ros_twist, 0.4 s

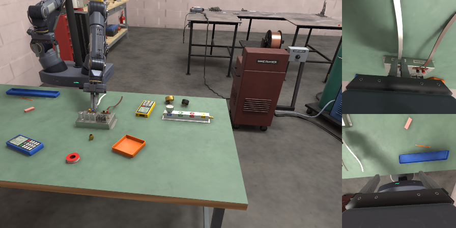R 376 30 260, 0 0 -100, 0 -100 0, 110. L 543 332 48, 49 1 -87, -3 100 -1, 8. Base. Camera 1637 842 697, -85 -7 -52, -10 99 3

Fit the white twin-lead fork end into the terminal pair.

right_twist: {linear: {x: 0.000, y: 0.000, z: 0.000}, angular: {x: 0.00, y: 0.00, z: 0.00}}
right_gripper: {position: 0.110}
left_twist: {linear: {x: 0.000, y: 0.000, z: 0.009}, angular: {x: 0.00, y: 0.00, z: 0.00}}
left_gripper: {position: 0.000}
cmd_vel: {linear: {x: 0.000, y: 0.000}, angular: {z: 0.000}}
